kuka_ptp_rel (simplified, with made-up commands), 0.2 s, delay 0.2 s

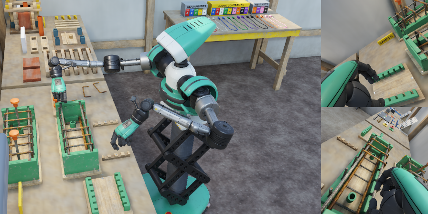R joints 79 29 -43 40 88 -100 -71, 600 -255 190, -13 1 -99, 13 99 0, 10, tips 17 29 106, 18 64 108, 6 43 74, -10 40 66, -22 39 59. L joints 88 82 -67 125 71 -78 47, 462 300 274, 0 0 -100, -100 -6 0, 41, tips 15 -19 125, 24 -74 125, 6 -74 126, -9 -40 65, -21 -39 60. Torso joints 267. Base. Camera 881 1437 1284, -38 -74 -55, -91 41 7

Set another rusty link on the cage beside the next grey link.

R: PTP_REL {A1 0.04, A2 -0.07, A3 -0.03, A4 0.04, A5 -0.04, A6 0.01, A7 0.11}
R: GRIP(9.5)
L: PTP_REL {A1 -0.05, A2 0.12, A3 -0.02, A4 -0.06, A5 0.06, A6 0.15, A7 -0.12}
L: GRIP(40.4)
SET_base({forward 1.7, left -31.1, turn_left 0.02})
